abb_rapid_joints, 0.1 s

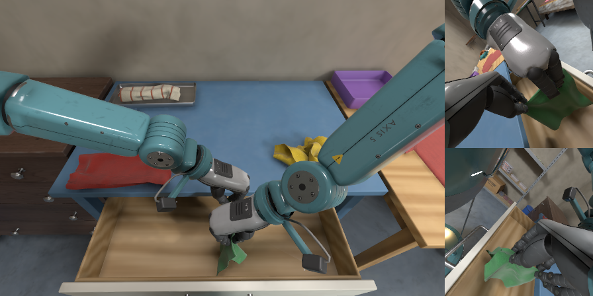R joints 134 10 -145 134 -13 -15 116, 324 -13 831, 0 3 -100, 7 100 3, 1, tips 14 33 126, 20 50 125, 5 49 127. L joints 109 25 -116 115 82 -27 6, 405 -18 831, 0 -3 -100, -8 100 -3, 0, tips 15 -38 125, 23 -51 126, 3 -50 126. Torso joints 218. Base. Head 0 49. Camera 185 0 1268, 66 0 -75, 0 -100 0
T_ROB_R: MoveAbsJ [134.2,10.3,-145.2,134.0,-13.0,-15.2,116.4], vmax, fine, tool0;
T_ROB_R: g_MoveTo 1.2;
T_ROB_R: Set_thumb [13.8,33.3,125.5];
T_ROB_R: Set_index [20.2,49.6,125.3];
T_ROB_R: Set_middle [4.8,49.4,127.0];
T_ROB_L: MoveAbsJ [109.1,25.4,-116.5,114.7,82.2,-27.3,5.9], vmax, fine, tool0;
T_ROB_L: g_MoveTo 0.0;
T_ROB_L: Set_thumb [15.4,-37.7,125.1];
T_ROB_L: Set_index [22.6,-50.8,125.8];
T_ROB_L: Set_middle [3.2,-49.8,126.0];
Set_torso [217.9];
Set_base [0.0,0.0,0.0];
Set_head [0.1,48.7];

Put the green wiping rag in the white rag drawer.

T_ROB_R: MoveAbsJ [132.7,9.8,-145.3,133.1,-13.2,-15.8,116.1], vmax, fine, tool0;
T_ROB_R: g_MoveTo 0.0;
T_ROB_R: Set_thumb [16.6,53.4,119.3];
T_ROB_R: Set_index [19.7,39.5,121.0];
T_ROB_R: Set_middle [4.6,41.4,123.0];
T_ROB_L: MoveAbsJ [108.3,25.5,-117.0,114.3,81.4,-26.8,5.7], vmax, fine, tool0;
T_ROB_L: Set_thumb [16.7,-56.1,118.3];
T_ROB_L: Set_index [20.1,-38.9,120.7];
T_ROB_L: Set_middle [4.1,-44.0,123.0];
Set_torso [218.7];
Set_base [0.1,0.0,0.0];
